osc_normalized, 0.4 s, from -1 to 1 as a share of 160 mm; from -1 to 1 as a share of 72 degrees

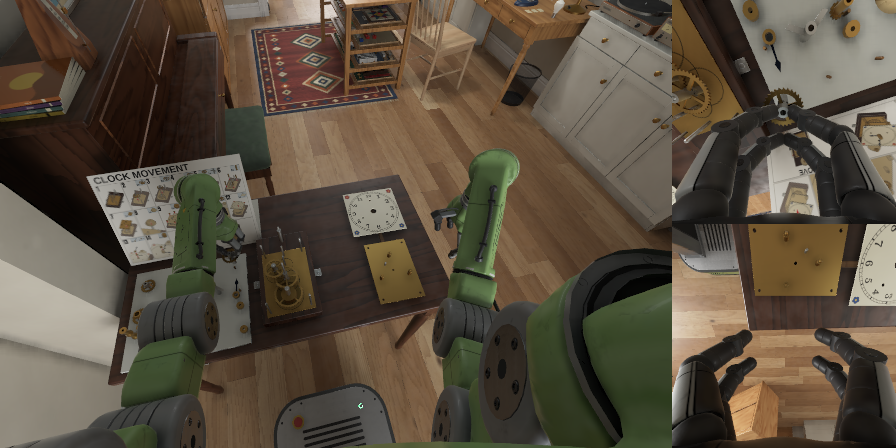R 432 -398 208, 0 0 -100, 100 0 0, 69, tips 18 -43 147, 18 42 147, -18 42 147, -18 -42 146. L 591 195 113, 1 0 -100, 37 93 0, 6, tips 19 10 146, 18 -13 146, -18 -5 146, -18 6 145. Base. Camera 104 -16 862, 55 -12 -82, -21 -98 0

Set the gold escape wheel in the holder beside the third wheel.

[0.001, -0.002, -0.001, 0.000, 0.000, 0.000, -0.11, 0.000, 0.000, 0.000, 0.000, 0.000, 0.000, 0.000, 0.000, 0.000, 0.000, 0.000, 0.000, -0.108, -0.455, 0.204, -0.005, -0.001, -0.230, 1.00, 0.000, 0.000, 0.000, 0.000, 0.000, 0.000, 0.000, 0.000, 0.000, 0.000, 0.000, 0.000, 0.000, 0.000, 0.000]
